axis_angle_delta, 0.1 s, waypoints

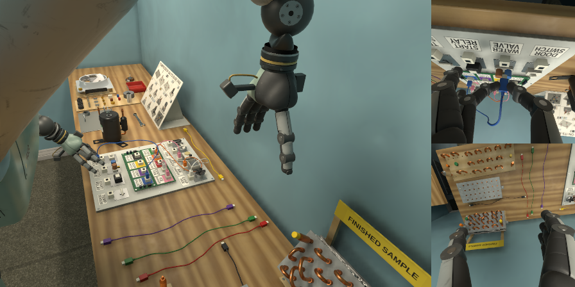R 540 -146 522, 0 0 -100, 0 100 0, 126, tips 0 -75 145, 23 74 147, 0 74 147, -23 74 147. L 202 565 95, 67 0 -75, -4 100 -4, 9, tips 0 15 144, 23 -77 145, 0 -12 145, -23 -77 146. Base. Camera 262 -539 807, 34 78 -53, 92 -38 5

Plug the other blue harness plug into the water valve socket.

right position: 0.1 -0.1 0.0; rotation: 0.71 -0.70 0.04 0.1
left position: -0.1 0.0 -0.7; rotation: 0.08 0.87 -0.48 0.3; gripper: 0.0; thumb: 0.0 -1.9 -0.9; index: 0.0 0.2 0.0; middle: 0.0 3.0 -1.8; ring: 0.0 0.1 0.0
base: 0.0 0.0 0.0
